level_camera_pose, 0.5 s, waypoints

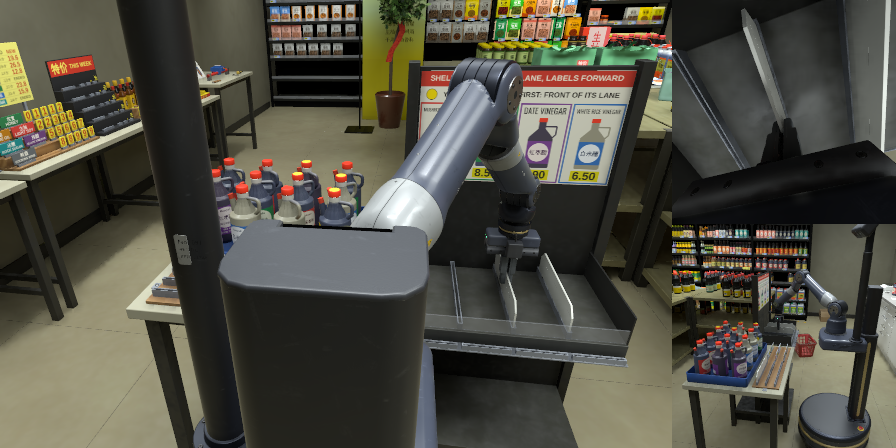R 391 584 895, 0 100 -1, 99 -1 -17, 3. Base. Camera 642, -1 44 90, 100 2 0
R598646474500600499599499483003 B500500500

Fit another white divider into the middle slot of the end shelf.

R598646474500600499598500482030
